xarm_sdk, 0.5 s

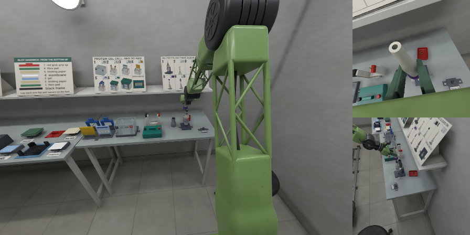R 915 15 1047, 77 2 -64, 2 -100 -1, 26. Base. Camera 30 185 1447, 85 -9 -52, -11 -99 0
arm.set_servo_cartesian([915.0, 15.1, 1047.4, -179.4, -50.2, 0.5])
arm.set_gripper_position(210)
base.move(0.0, 0.0, 0.0)

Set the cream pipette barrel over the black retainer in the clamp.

arm.set_servo_cartesian([919.5, 0.2, 1046.7, -179.4, -50.2, -0.5])
arm.set_gripper_position(126)
base.move(-0.1, 0.0, 0.0)
